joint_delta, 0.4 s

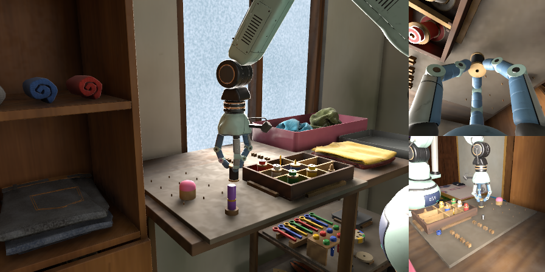R joints 3 29 110 0 33 -72, 451 -24 79, 1 -1 -100, 36 93 -1, 23, tips 0 -19 146, 17 9 146, -17 10 146. Torso joints 277. Base. Camera 1 731 366, 57 -79 -23, -81 -59 -2

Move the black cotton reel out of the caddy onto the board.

R500509503505486496485t500510496i488492493m511493495
